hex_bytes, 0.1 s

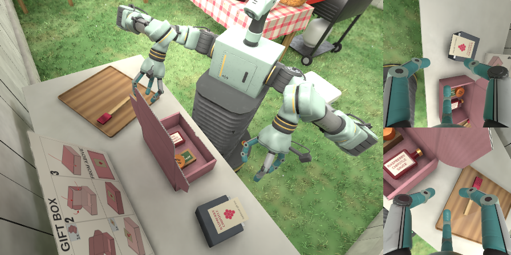R -126 597 581, -27 88 -39, -81 0 58, 55, tips 0 -36 147, 30 18 147, -30 17 146. L 260 559 263, -20 90 -39, -33 -44 -84, 76, tips 0 46 146, 40 -23 146, -40 -23 146. Base. Camera 1534, 8 81 58, 100 -10 0

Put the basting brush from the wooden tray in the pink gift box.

8338BE8497C87DF94F9CB800800800800800800800800800800800800800800800776800800800800800800800800800800800800
